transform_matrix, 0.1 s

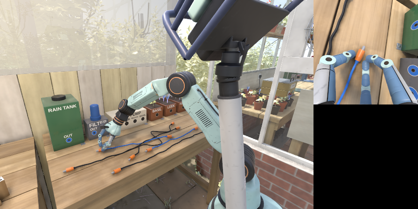R 591 210 28, 27 52 -81, 90 -44 2, 19, tips 0 -36 147, 7 4 147, -7 4 147. Base. Camera -129 603 527, 61 -72 -32, -76 -65 1
matrix: 0.344 0.898 0.273 0.591 0.736 -0.439 0.516 0.210 0.583 0.024 -0.812 0.028; gripper: 0.019; thumb: 0.000 -0.036 0.147; index: 0.007 0.004 0.147; middle: -0.007 0.004 0.147
base: 0.000 0.000 0.000

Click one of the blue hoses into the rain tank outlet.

matrix: 0.344 0.899 0.273 0.591 0.737 -0.438 0.515 0.210 0.582 0.024 -0.813 0.016; gripper: 0.018; index: 0.006 0.004 0.146
